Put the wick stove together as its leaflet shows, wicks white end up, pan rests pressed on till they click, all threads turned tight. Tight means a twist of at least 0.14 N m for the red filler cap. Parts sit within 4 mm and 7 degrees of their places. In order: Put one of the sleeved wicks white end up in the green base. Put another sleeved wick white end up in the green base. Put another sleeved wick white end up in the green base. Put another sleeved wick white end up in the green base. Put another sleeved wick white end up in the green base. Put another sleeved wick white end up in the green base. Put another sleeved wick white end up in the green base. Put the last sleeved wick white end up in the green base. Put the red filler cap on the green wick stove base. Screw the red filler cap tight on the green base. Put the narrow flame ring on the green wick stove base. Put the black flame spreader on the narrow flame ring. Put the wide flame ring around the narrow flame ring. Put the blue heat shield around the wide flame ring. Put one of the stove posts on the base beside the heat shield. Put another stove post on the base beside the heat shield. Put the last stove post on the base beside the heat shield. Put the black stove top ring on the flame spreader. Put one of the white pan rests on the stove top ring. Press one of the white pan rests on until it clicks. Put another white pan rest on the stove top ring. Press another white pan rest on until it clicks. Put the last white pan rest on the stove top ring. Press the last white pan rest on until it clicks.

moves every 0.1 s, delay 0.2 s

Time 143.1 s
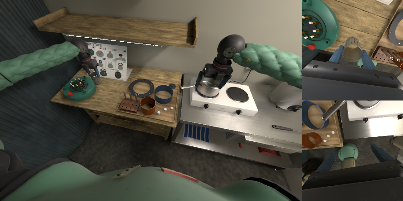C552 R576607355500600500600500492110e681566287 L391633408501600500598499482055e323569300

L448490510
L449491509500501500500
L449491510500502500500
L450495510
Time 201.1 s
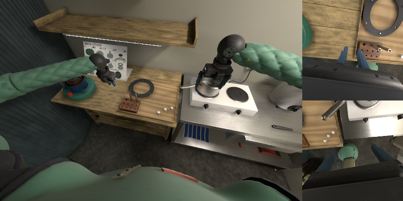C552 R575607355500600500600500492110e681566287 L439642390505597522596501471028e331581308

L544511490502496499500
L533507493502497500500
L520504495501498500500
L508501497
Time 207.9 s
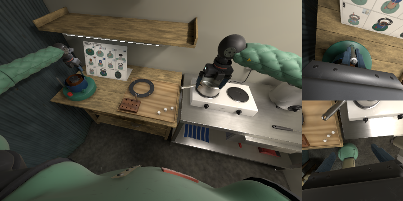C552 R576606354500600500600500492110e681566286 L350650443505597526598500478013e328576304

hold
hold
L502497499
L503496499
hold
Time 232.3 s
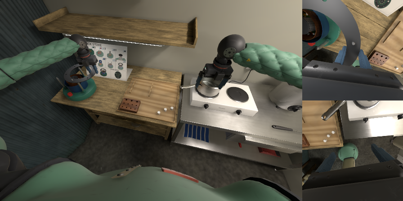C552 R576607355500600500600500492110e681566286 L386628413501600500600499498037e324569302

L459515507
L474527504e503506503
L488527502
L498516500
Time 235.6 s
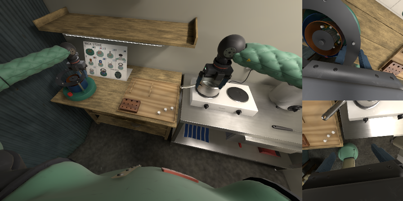C552 R576607355500600500600500492110e681566286 L368645417500600499600500499037e324572299

hold
hold
hold
hold
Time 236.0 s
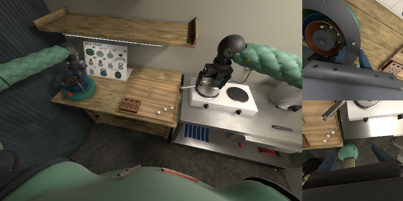C552 R576607355500600500600500492110e681566286 L368645417500600499600500499050e324572299

hold
L501492498
L502484498
L507472496
L515464493500501500483
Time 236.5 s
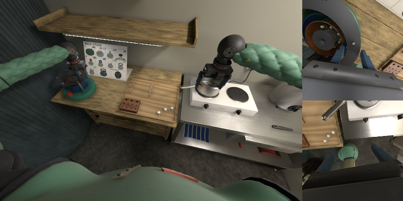C552 R576607355500600500600500492110e681566286 L368642417500600499600500499050e323571299

L528467488
L540478483e504497508
L546491480500502500500
L548501480500503499500
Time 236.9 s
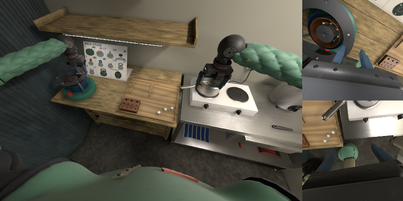C552 R576607355500600500600500492110e681566287 L379630412499600499600501498033e323568299

L548511479500503499500
L548514479500503500500
L548515479500502500500
L549516479500502500500e514514518
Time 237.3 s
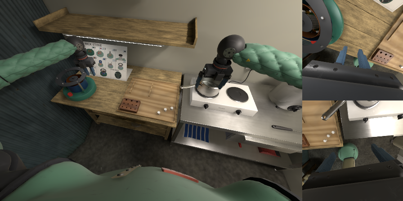C552 R576607355500600500600500492110e681566287 L399634404500600500600500494033e325572301

L547515479500502500500e515515518
L547514480e516515519
L548516479500502499500
L547515480
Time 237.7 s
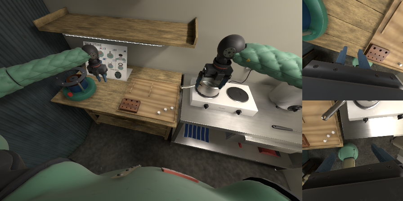C552 R576607355500600500600500492110e681566287 L419641396499600500600501491033e329577307

L547515479500502500500
L547516479500502500500
L547516479500502500500
L547515480500502500500e527520523
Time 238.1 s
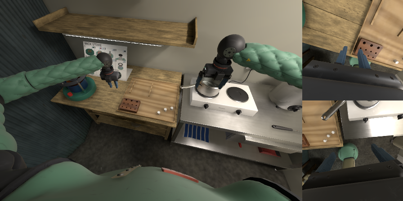C552 R575607355500600500600500492110e681566287 L437647388500600500599500488033e337585314

L547515480500502500500e527519522
L546515480500502499500e530521521
L547516479500502499500e532523520
L547516478500502500500e534524520
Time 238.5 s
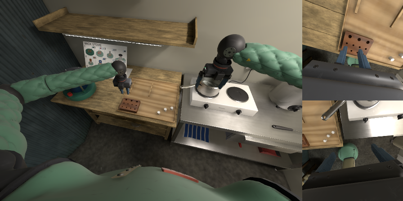C552 R575607355500600500600500492110e681566287 L457655380500600500599500486033e347593323

L547515479500502500500e536523520
L547515480500502500500e537523519
L547516479e538523517
L545516480500502500500e538523515
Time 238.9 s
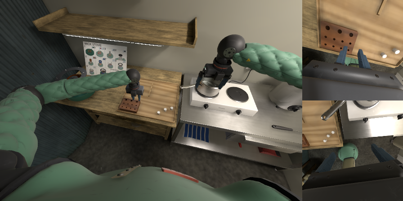C552 R575607355500600500600500492110e680566287 L478662372500600500599500483033e361602331

L545515480e539522514
L544515480500502499500e540521513
L542514481e539519511
L536512483501502500500
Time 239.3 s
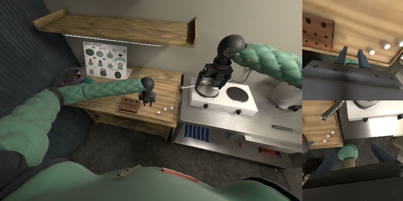C552 R575607355500600500600500492110e680566287 L500670363500600500598500480033e377612337

L527508487
L516505492
L507502496500500499500
hold
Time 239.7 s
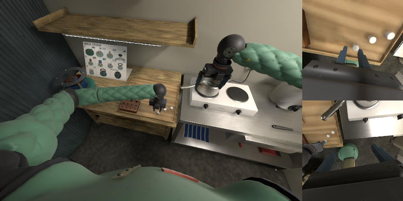C552 R575607355500600500600500492110e679566287 L512675357499600500598501478033e388617339

hold
hold
hold
hold
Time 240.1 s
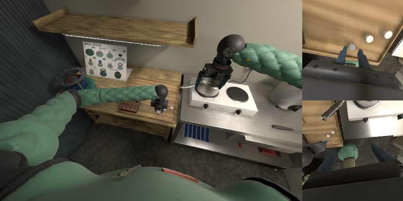C552 R575607355500600500600500492110e680566287 L513675357500600500598500478033e388617339

hold
L498499500
hold
L498499499
hold
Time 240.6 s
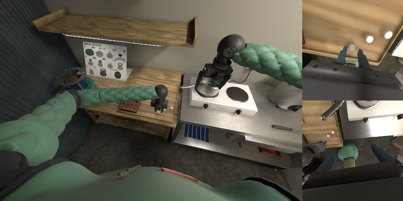C552 R575607355500600500600500492110e680566287 L513675358500600500598500478033e388617339

hold
L499505500
L500512500
L500516499
L499514500
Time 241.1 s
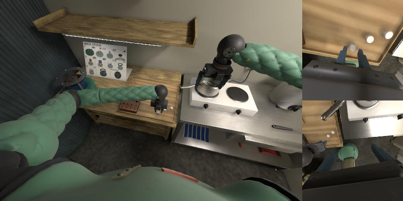C552 R575607355500600500600500492110e680566287 L513678358500600500598500478033e388618338

L499508500
hold
hold
L499498499500500500467
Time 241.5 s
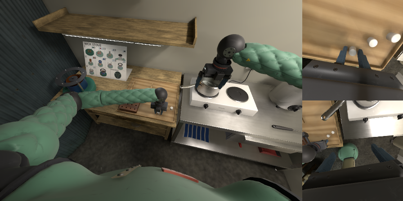C552 R575607355500600500600500492110e680566287 L513682358500600500598500478033e388620337

hold
hold
hold
hold
hold
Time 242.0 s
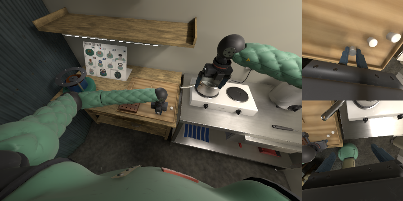C552 R575607355500600500600500492110e680566287 L513682358500600500598500478021e388620337

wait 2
L498492499
L495485501
L483477506
L469474511e475480501
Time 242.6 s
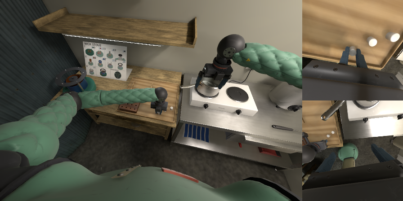C552 R575607355500600500600500492110e680566287 L511678358500600500598500478021e388619338

L459475515e467476497
L453477519e463477493
L450480519e462478489
L450482519e464479488
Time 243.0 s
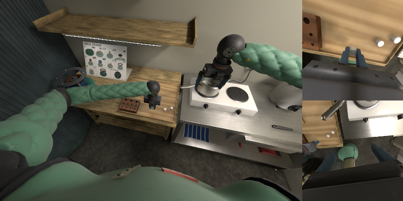C552 R575607355500600500600500492110e680566287 L496669364500600500598500478021e373609335

L449482521e464477486
L449484520e466478485
L448484520
L450484519
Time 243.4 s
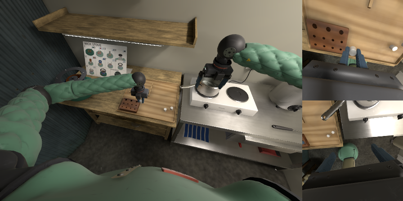C552 R575607355500600500600500492110e680566286 L475662373500600500598500478021e356599328

L448483520
L450484520
L448484521e476479484
L449484520e478480484
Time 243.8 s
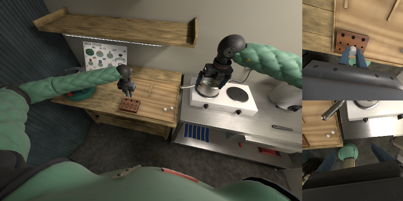C552 R575607355500600500600500492110e681566287 L453655382500600500598500478021e343591320

L450483519e481482485
L450483520e483483486
L451484519
L451484519
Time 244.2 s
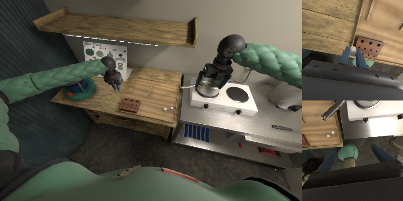C552 R575606355500600500600500492110e681566287 L429648392500600500598500478021e333581311

L449483520
L450484520
L449484520
L451483519e494489494
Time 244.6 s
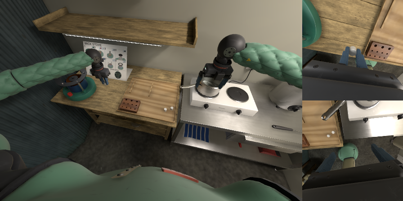C552 R576606355500600500600500492110e681566287 L407641401500600500598500478021e327575304

L451483519e495488496
L450483520
L451483520
L451483519
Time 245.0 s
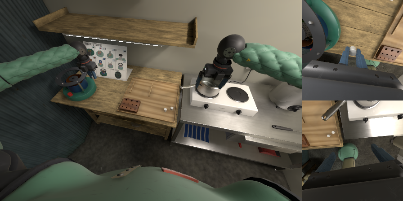C552 R576607355500600500600500492110e681566287 L388636409500600500598500478021e323569299

L451484519
L451483519
L450482520e504495509
L452483519e505495510
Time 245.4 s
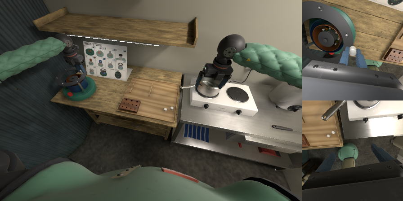C552 R576606355500600500600500492110e681566287 L363628418500600500598499478021e322567298

L451484519e507498513
L451487520e509499516
L450495520
L453505519
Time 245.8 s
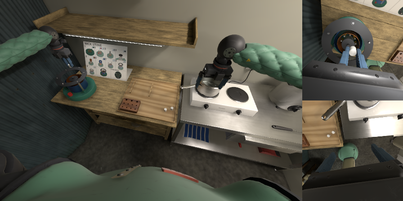C552 R576607355500600500600500492110e681566286 L344624426501600500598499478021e323564300

L463520515
L475530509
L489528504
L497518500
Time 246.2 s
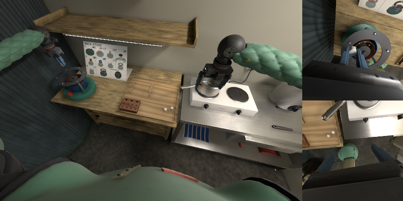C552 R576607355500600500600500492110e681566286 L327633433500600500598500478021e326567305

L502507498
L502500498
hold
hold
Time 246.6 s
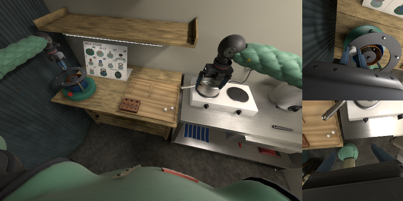C552 R576607354500600500600500492110e682566286 L326637433500600500598500478021e327569306

hold
hold
L502498499
L503497498
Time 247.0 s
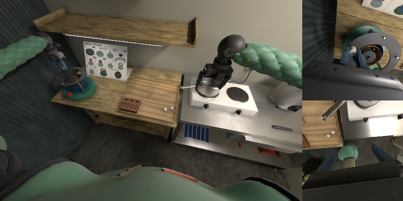C552 R576607355500600500600500492110e681566286 L326637433500600500598500478021e327569306

L503497498
hold
hold
hold
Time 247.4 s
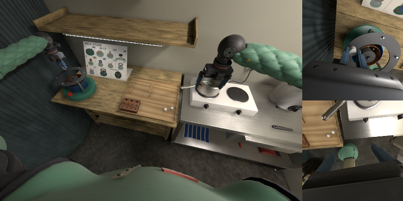C552 R576607355500600500600500492110e681566286 L327637433500600500598500478021e327569306

L501499499
L500501499
L500503499
L501504498
hold
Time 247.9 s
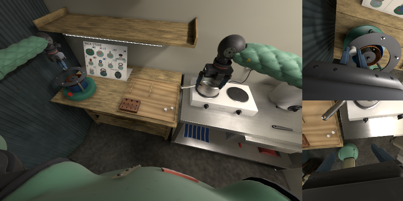C552 R576607355500600500600500492110e681566286 L327638433500600500598500478021e327570306

hold
L501498499
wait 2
L501500499
L501502499500500500511
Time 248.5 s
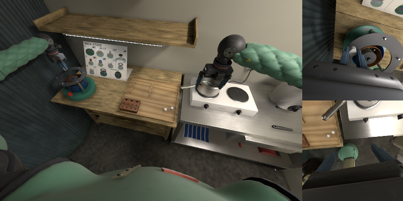C552 R576607355500600500600500492110e681566286 L327639433500600500598500478021e327570306

hold
L501499499
hold
hold
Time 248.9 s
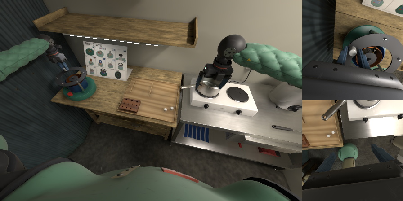C552 R576607355500600500600500492110e681566286 L327640433500600500598500478032e327570306

hold
hold
hold
L501497498
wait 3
L500493499501499501540
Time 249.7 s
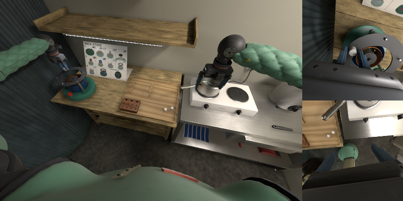C552 R576607355500600500600500492110e681566286 L327640433500600500598500478032e327570306

L501487499502498502540
L504477499504496503540
L510471500505493505540e499491501
L521475502506491507540
L531487504507491508532
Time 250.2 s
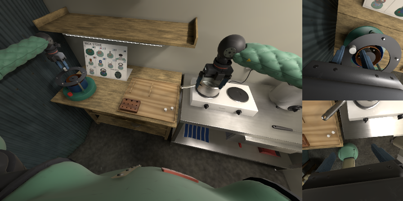C552 R576607354500600500600500492110e682566286 L329633433495600505599506484078e325567303

L529504504506491507500
L522515503506492506500
L512517501504495504500
L505511499502497502500
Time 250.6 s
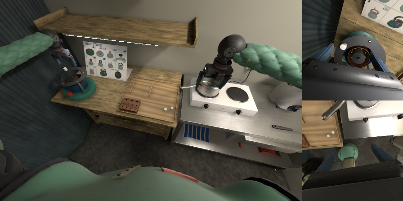C552 R576607355500600500600500492110e681566287 L339633436483598513599517499110e325568304

L501504499501498501500
hold
L501498498
hold
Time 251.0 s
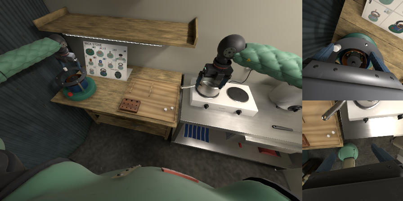C552 R576607354500600500600500492110e681566286 L341637436481597514598519502110e326569303

hold
hold
hold
hold
L501498499
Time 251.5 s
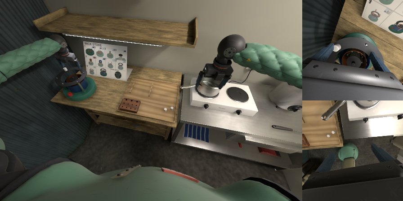C552 R576607355500600500600500492110e681566286 L340637436481597514598519502110e326569304

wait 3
L501502499
L501506499
L501509499
L500510499500500499500
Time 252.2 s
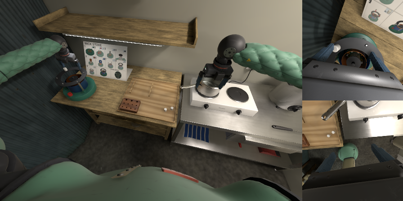C552 R576607355500600500600500492110e681566286 L340639436481597514598519502110e326570304

L500514498
L501518499
L500519499
L500519499499501499500
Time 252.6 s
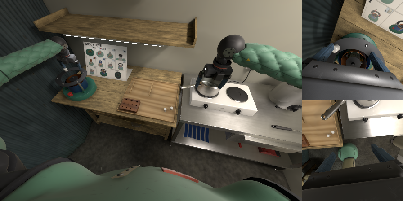C552 R575607355500600500600500492110e680566288 L340639437481597514598519502109e325571306

hold
hold
L500511499
L500505499500500500500
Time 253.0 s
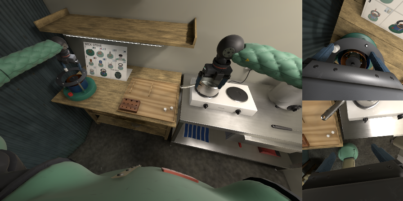C552 R575607356500600500600500492110e680567289 L340639437482597514598518502110e326571306

L500498499500500501500
L500492498e502496504
L500491498
L501492497501500501500
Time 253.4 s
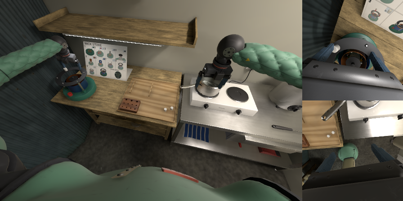C552 R576607355500600500600500492110e681566286 L341638436481597513598519502110e326570304

hold
hold
hold
hold
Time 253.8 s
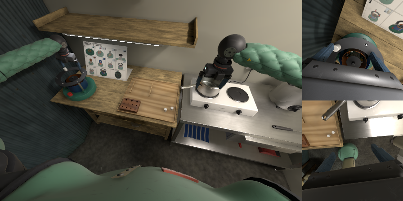C552 R576606355500600500600500492110e681566286 L341637436481597514598519502110e325569304

hold
hold
L501498499
hold
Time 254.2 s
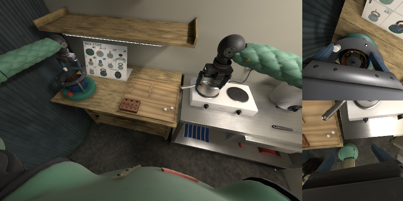C552 R576607355500600500600500492110e681566286 L341637436481597514598519502110e326569304

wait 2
L502492499500500500460
L505485497500500500460
L517480492500500500460
L532479487500501500460
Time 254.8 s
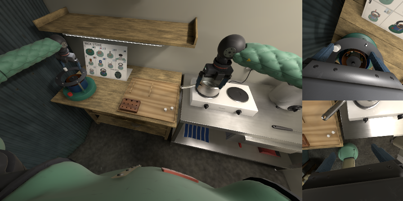C552 R576607355500600500600500492110e681566286 L341635435481597514598519502096e325568304

L545487482499502499460
L551498480498502498500
L553507479498502498500e506506508
L552510480498502498500e507507509
